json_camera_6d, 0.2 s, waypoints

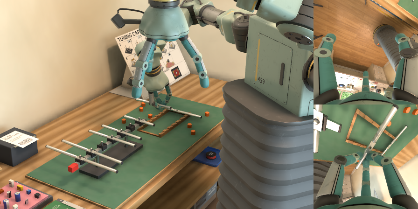R 15 -6 1937, 18 73 65, 51 -64 57, 7, tips 0 -17 148, 8 5 146, -7 5 147. L 13 -51 1042, -1 92 40, -38 -37 85, 142, tips 0 82 147, 71 -41 147, -71 -41 147. Base. Camera 906, 1 -92 -40
{"right": {"position": [0.015, -0.006, 1.937], "rotation": [-0.840, -0.227, 0.492, 0.509, -0.640, 0.575], "gripper": 0.007, "thumb": [0.000, -0.017, 0.148], "index": [0.008, 0.005, 0.146], "middle": [-0.007, 0.005, 0.147]}, "left": {"position": [0.013, -0.051, 1.042], "rotation": [-0.925, 0.147, -0.351, -0.380, -0.373, 0.846], "gripper": 0.142, "thumb": [0.000, 0.082, 0.147], "index": [0.071, -0.041, 0.147], "middle": [-0.071, -0.041, 0.147]}, "base": [0.000, 0.000, 0.000]}

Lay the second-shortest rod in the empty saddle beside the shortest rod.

{"right": {"position": [-0.028, 0.012, 1.869], "rotation": [-0.831, -0.231, 0.505, 0.518, -0.650, 0.556], "gripper": 0.000, "thumb": [0.000, -0.008, 0.144], "index": [0.005, -0.002, 0.144], "middle": [-0.004, -0.002, 0.144]}, "left": {"position": [0.013, -0.051, 1.042], "rotation": [-0.925, 0.146, -0.352, -0.381, -0.374, 0.846], "gripper": 0.142, "thumb": [0.000, 0.082, 0.147], "index": [0.071, -0.041, 0.147], "middle": [-0.071, -0.041, 0.147]}, "base": [0.000, 0.000, 0.000]}
